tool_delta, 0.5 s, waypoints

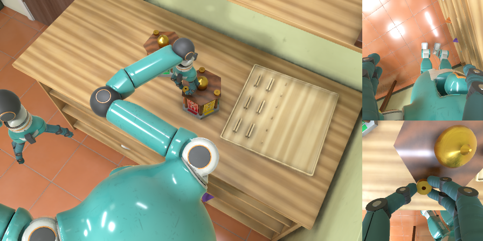R -20 1096 692, 0 100 0, 89 0 -46, 14, tips 0 -16 145, 12 15 146, -12 14 146. L -421 882 372, 0 100 0, 88 0 47, 126, tips 0 75 145, 12 -74 147, -12 -74 147. Base. Camera 1257, -3 89 45, 100 3 0

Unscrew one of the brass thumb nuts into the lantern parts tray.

R501517476500500510486t500510497i500491497m500493497 L500500500 B500500500
